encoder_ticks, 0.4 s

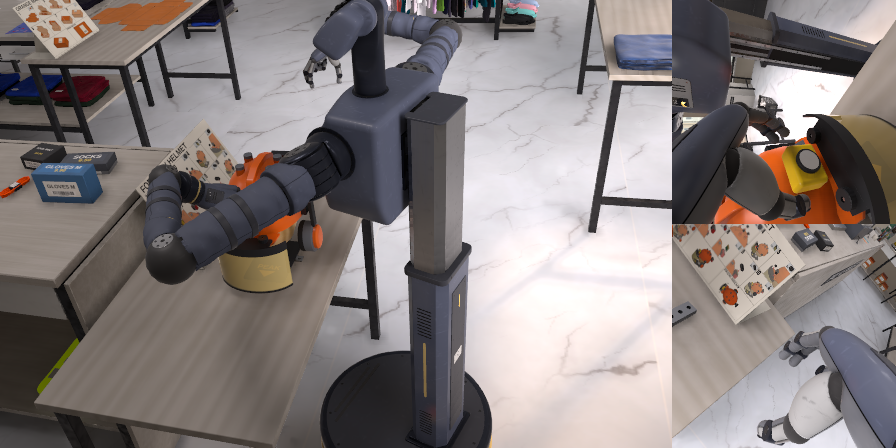R joints 103 83 -97 88 114 -66 -39, 509 -461 326, 0 1 -100, 76 65 1, 72, tips 15 3 125, 24 91 126, 6 90 125, -10 41 66, -21 39 60. L joints 65 75 -70 121 131 -80 -133, 333 203 262, 19 -55 -82, 95 32 0, 69, tips 15 -5 124, 24 -89 125, 6 -89 125, -10 -40 64, -22 -40 58. Torso joints 737. Base. Camera -659 1126 1163, 49 -65 -58, -83 -54 -9
3215,2992,948,3054,3342,1302,1610,72,15,3,125,24,91,126,6,90,125,-10,41,66,-21,39,60,2783,2897,1246,3428,3533,1132,538,69,15,-5,124,24,-89,125,6,-89,125,-10,-40,64,-22,-40,58,737,0,0,2048

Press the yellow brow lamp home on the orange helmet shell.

3215,2992,948,3055,3342,1302,1610,72,15,3,124,24,90,126,6,90,125,-10,41,66,-21,39,60,2788,2906,1253,3430,3543,1121,538,68,15,-5,124,24,-89,125,6,-89,125,-10,-40,66,-21,-39,59,737,0,0,2048
